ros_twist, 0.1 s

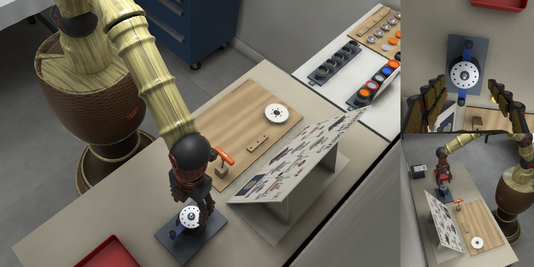R 673 -225 158, 0 0 -100, -100 -3 0, 79. Base. Camera 908 -507 1039, -34 45 -83, 79 61 1

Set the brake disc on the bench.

twist: {linear: {x: 0.009, y: -0.014, z: -0.041}, angular: {x: -0.01, y: -0.02, z: -0.27}}
gripper: {position: 0.079}
cmd_vel: {linear: {x: 0.000, y: 0.000}, angular: {z: 0.00}}
